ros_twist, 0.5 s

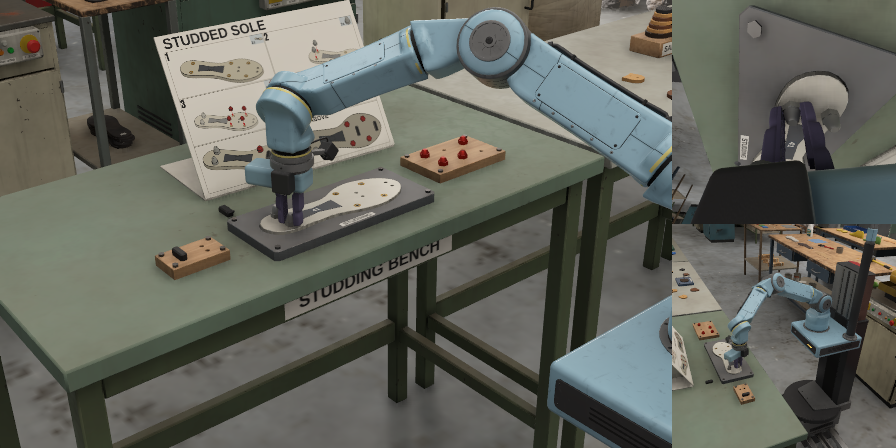R 664 275 919, 0 0 -100, 89 45 0, 16. Base. Camera -480 1065 1608, 71 -54 -45, -62 -79 -3

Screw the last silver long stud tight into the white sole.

twist: {linear: {x: 0.001, y: 0.014, z: 0.000}, angular: {x: 0.00, y: 0.00, z: -1.89}}
gripper: {position: 0.000}
cmd_vel: {linear: {x: 0.000, y: 0.000}, angular: {z: 0.000}}
